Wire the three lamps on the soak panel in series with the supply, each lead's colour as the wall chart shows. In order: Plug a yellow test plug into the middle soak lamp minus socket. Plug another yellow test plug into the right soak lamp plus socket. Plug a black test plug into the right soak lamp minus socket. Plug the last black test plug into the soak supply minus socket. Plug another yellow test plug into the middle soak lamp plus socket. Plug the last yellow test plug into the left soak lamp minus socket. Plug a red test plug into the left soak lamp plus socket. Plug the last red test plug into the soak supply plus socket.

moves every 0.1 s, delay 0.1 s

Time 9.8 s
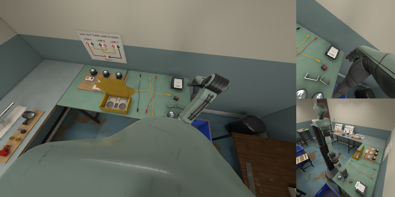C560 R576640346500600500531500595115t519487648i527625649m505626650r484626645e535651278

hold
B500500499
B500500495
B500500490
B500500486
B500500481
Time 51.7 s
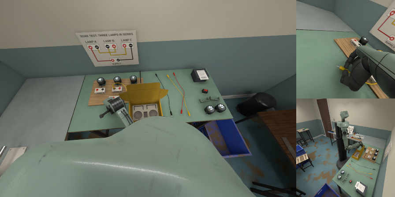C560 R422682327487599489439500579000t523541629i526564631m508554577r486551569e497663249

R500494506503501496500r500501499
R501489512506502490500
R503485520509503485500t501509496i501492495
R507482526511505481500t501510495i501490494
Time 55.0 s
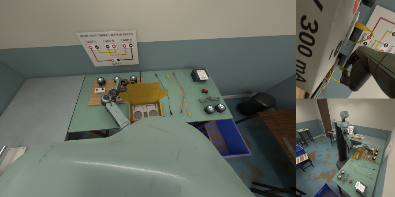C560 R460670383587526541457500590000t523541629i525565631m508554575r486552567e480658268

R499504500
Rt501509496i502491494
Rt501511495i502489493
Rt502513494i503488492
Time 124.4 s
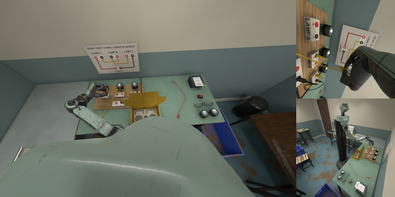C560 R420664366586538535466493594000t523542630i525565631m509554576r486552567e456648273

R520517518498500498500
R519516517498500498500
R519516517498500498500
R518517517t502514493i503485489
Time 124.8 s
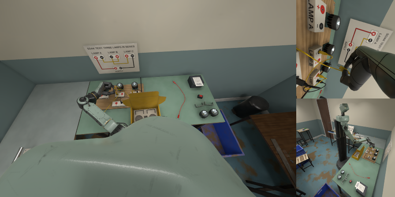C560 R430672375587536533466497594000t523542630i525565631m509554576r486552567e460648276

R516518515499499499500t502513494i503487491m500500499
R513519511499499499500t502514493i503485489
R507520506499500499500t503516492
R503521503t502514493i503486490
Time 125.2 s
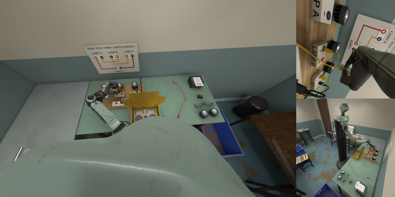C560 R436680380588535532466500594000t523542630i525565631m509554575r486552567e462648278

R500519501t502512495i503487491
R500516500t501508497i502491494
R500509500t501507497i502492494
hold
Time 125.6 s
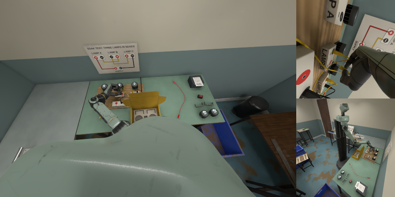C560 R437688381588534532466500594000t524542630i526565631m509554575r486552567e461648279

Rt499509495i500493496
hold
Rt500509496i501492496
hold
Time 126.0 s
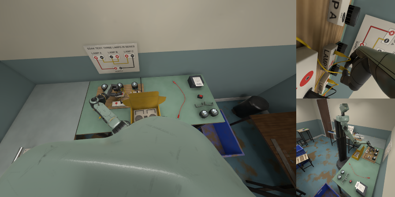C560 R437688381588535532466500594000t522542629i525566631m509554575r486552567e461648279

R500501500
R499503499501499499500
R498506499501499497500
R498508499501500497500
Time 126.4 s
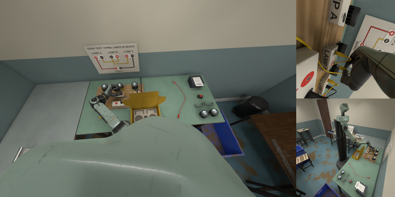C560 R436689381588533533465500594000t523542629i525566631m509554575r486552567e460647279

R498508499501500497500t501509495i502491495m500500501
R499507499t501509496
R500505500
R500504501
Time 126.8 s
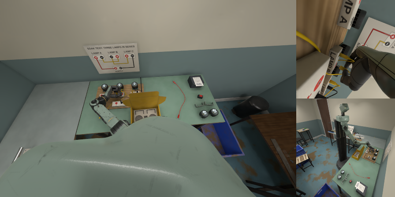C560 R436692381590529533465500594000t523542629i525566631m509554576r486552567e458646280

R500504500
R499504500
R499505499
R499503499t501510495i501490494
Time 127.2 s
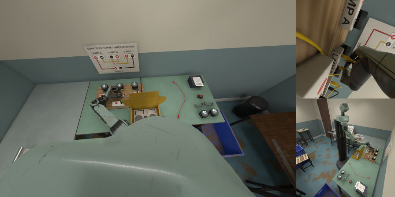C560 R435694381590530533465500594000t522543629i525566631m509554576r486552567e457645281

Rt502512494i502488493
Rt502513493i503487492
Rt502515492i503485491
R500502500t503519490i504482489
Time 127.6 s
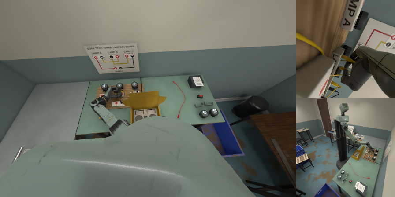C560 R435694381590530533465500594000t522543629i525566632m509554576r486552567e457645281

R499503499t503520489i504480487
R498504499t503521488
R499506499t504521488
R500507499i505479486
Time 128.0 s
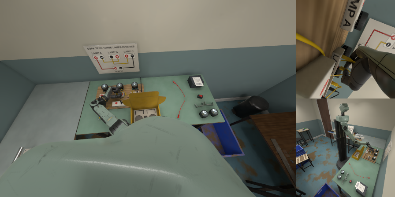C560 R435695381590530533465500594000t521543629i525566632m509554576r486552567e457645281

R500506498
R501507498
R501509498
R501510498
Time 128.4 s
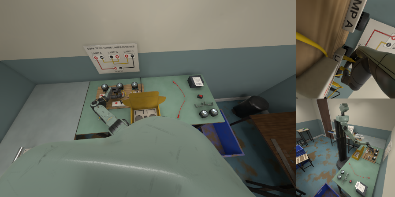C560 R435696381589530533465499594000t521544629i524566632m509554576r486552567e456644282

R502511498
R502510499
R502509498
R502508498
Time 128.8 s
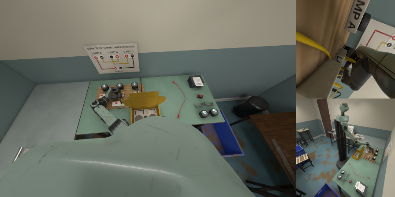C560 R435697381589530533465499594000t520544629i524566633m509554576r486552567e456644282

R501506499
R501504499
R501504499
hold
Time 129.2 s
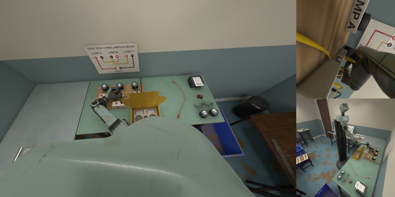C560 R435697380589530533465500594000t520544629i524566633m509554576r486552567e456644282

hold
R500502499t504518490i504482487m500500501r500500501
R500500499t503505496i501496494m500499506r500498506
R499499499t502489499i499514498m499498509r500497509
R498497499t502484501i498518498m499500507r500500508
R497488498t501484501i498519500m500500503r500499507
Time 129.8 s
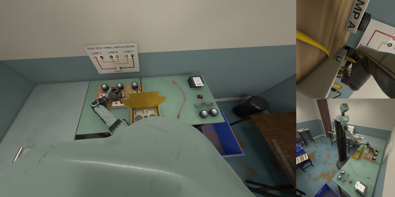C560 R435697380589530533465500594005t522539628i524574630m508552584r487549574e456644281

R497478498500500501500t500491500i499509500m500500505
R497469499499501502500t500497499i500502500
R495465497499500504500
R488473491498497510500
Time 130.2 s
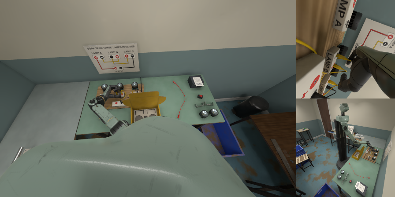C560 R433686379589533533465500594023t523527628i523586630m508552589r487548580e459647278

R481485484497494516500
R477494478494491520500
R476500474491489521500
R476505471489489521500
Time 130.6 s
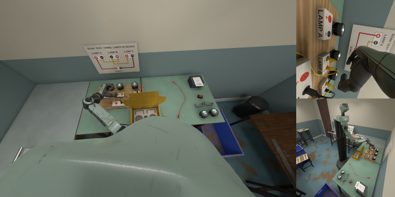C560 R424681372573557538455497589023t523527628i523586630m508552589r487548580e467653270

R476508469487488520500
R478511469485487518500
R479513469483487517500
R480514469482487517500
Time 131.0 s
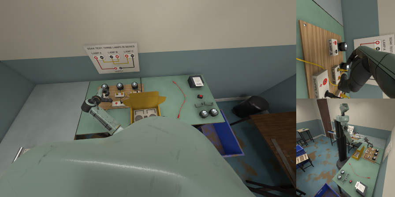C560 R412686358545582536439499580023t523527628i523586630m508552589r487548580e474657264

R480515469482486517500
R482516470482487516500
R484516471482488515500
R485515475482488514500
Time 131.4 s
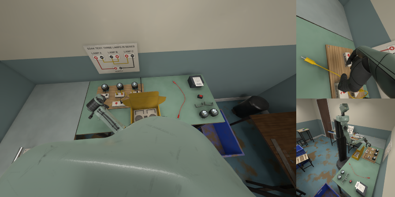C560 R402693343518597518424502565023t523527628i523586630m508552589r487548580e480659262

R487515477483489513500
R490515481485491511500
R492514484486492510500
R493512487488493509500
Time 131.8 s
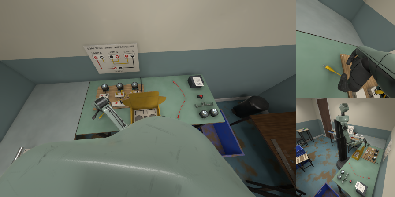C560 R396699332499600497414501551023t523527628i523586630m508552589r487548580e483659263

R495510490490495507500
R498507495493497504500
hold
hold
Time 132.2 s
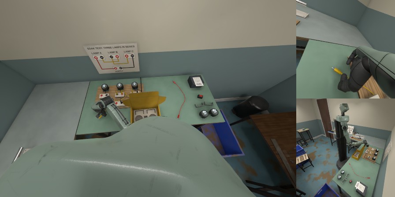C560 R393702328492598484411500545023t523527628i523586630m508552589r487548580e483659264

R500500499
hold
R499504498500501500500t500502500i500498500
R497511494500504500500t499505500i500495500
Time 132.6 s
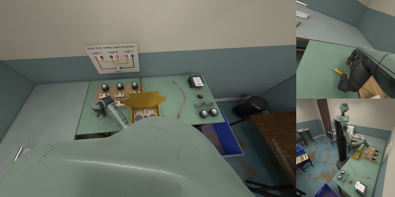C560 R393702328491598484411500546023t523527628i523586630m508552589r487548580e484659264

R496517492500505500500
R497517494500504500500t500503500i501495500
R499516497i500495500
R499514498t500501500i500496500
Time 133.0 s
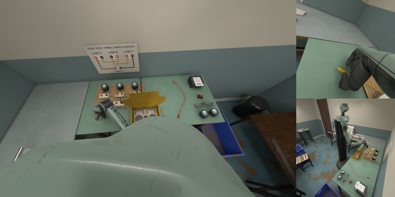C560 R392709326491598484414500551015t522532628i523580630m508552589r487548580e485660261

R500510499t500502500i500496500
R500505500t500504500i501495500
hold
Rt500504501i501496501
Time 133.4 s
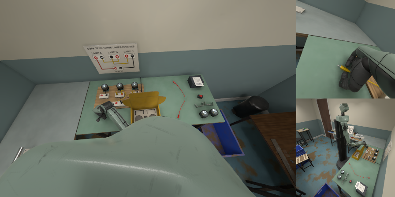C560 R392712325490598484414500551011t522533628i524575630m508552589r487548580e485660261

Ri500496501
Rt500503501i500496501
Rt499503500i500495500
Rt499503500i500495500
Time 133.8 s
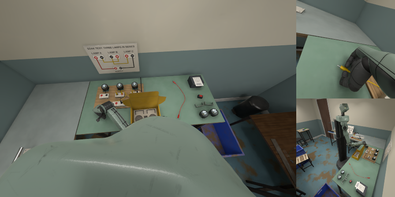C560 R391712326490598485414500551004t523538628i524569631m508552589r487548580e485660261

Rt500503500i501495500
R501503500500500499500t500501500i500499499
Rt500502499i500498498m500500498r500500498
Rt500504499i500496498m500500497r500500497
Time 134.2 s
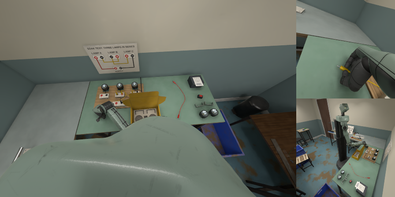C560 R392712326491598485414500551001t522540628i525567630m508552589r487548580e484660261

R501502500m500500497
R501499500r500501498
R500496500
R500492500
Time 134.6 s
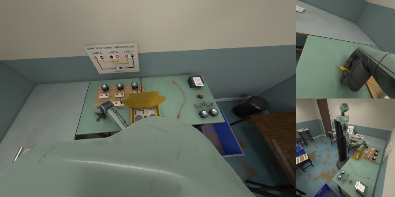C560 R392712325491598485414500551000t522540628i525566630m508552586r487549576e485660261

R500488500
R500485500t501504498i501495498m500500498r500500499
R500486500t501505498m500500497r500500497
R500493500t501506498i501494497m500500496r500500497
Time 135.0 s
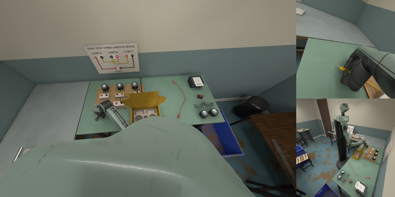C560 R392706325491598485414500551000t523541628i525565631m508552585r487549575e484660261

R500498500m500500496r500500497
Rt500507497i501493496m500500496r500501497
Rt500508497i501492496m500500497r500501497
R500499502502500499500m500501497r500501497
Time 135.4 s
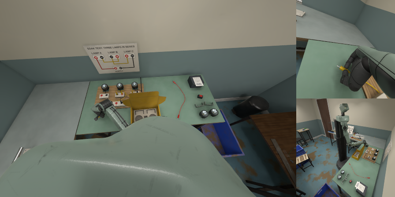C560 R392705325491598485414500551000t523541628i525565631m508553579r486550571e484660261

R500497506507500497500
R499494512512500494500t501507497m500501498r500501498
R499491518517500491500
R498489523521500489500
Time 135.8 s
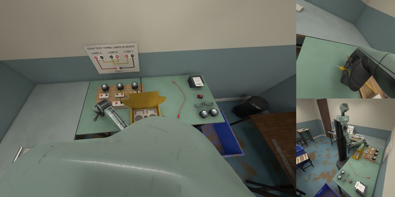C560 R392703330498600498414499551000t522542628i525565631m508554577r486551568e482660261

R499489526523500488500t501509496i502491494
R499488528525500487500t501510495i502489493
R500488529525500487500t501512494i502488492
R500488529525500487500i503487492
